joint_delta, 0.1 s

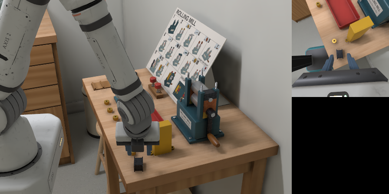R joints 13 22 137 46 35 -141, 408 13 922, 2 42 -91, 100 -7 -1, 43. Torso joints 528. Base. Camera 396 -794 1551, 4 87 -49, 100 -6 -3

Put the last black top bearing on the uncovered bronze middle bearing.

R505526510538476439500 B500500500
